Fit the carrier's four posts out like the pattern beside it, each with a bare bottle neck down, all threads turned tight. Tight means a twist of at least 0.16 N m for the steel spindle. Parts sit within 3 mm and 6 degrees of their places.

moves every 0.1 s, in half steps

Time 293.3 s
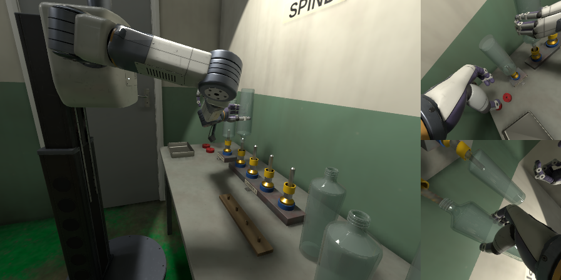C518 R543542475599501513487499599066t515507625i522591628m505585625r487586622l472588610e505500372 L494535524500600500401500486044t516483624i524424625m506423625r490460566l479461559e400481568

R500548500e488544504
R498546500e484552500
R498546500
R498544500
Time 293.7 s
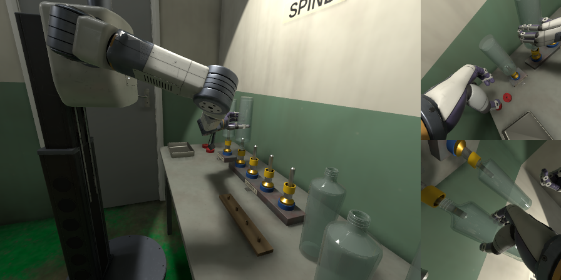C518 R543551475599501513487499599066t516507625i522591628m505585625r487586622l472588610e502509373 L494535524500600500401500486044t516483624i524424625m506423625r490460566l479461559e400481568

R500534500
R498518500
R500506500502500500500
hold
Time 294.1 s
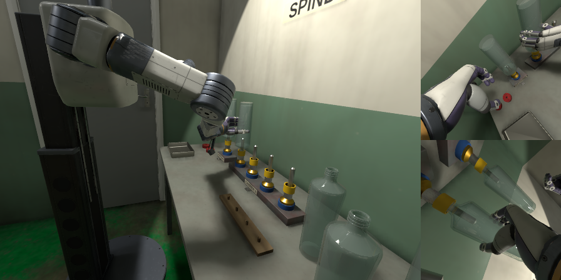C518 R543557475599501513487499599066t515507625i522591628m505585625r487586622l472588610e501512374 L494535524500600500401500486044t516483624i524424625m506423625r490460566l479461559e400481568

hold
Rt501539492i498492500r501499500
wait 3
R498496500
hold
R498496502
hold
hold
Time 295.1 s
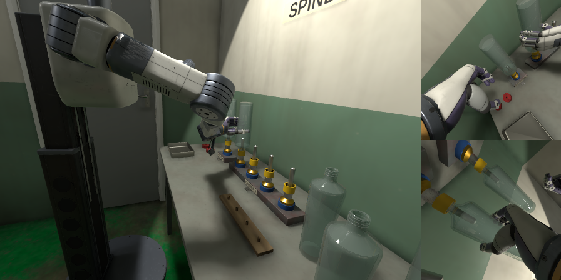C518 R543556475599501513487499599067t515507625i521592628m505585625r488586622l472588610e501512374 L494535524500600500401500486044t516483624i524424625m506423625r490460566l479461559e400481568

R498498500t500520498i500496500m500493499
R496496500t501500500i500501500m500499500r500499500
Rt500498500i500502500m500502500r500502500l500502499
R496496500t500497500m500504500r500505500l500504499
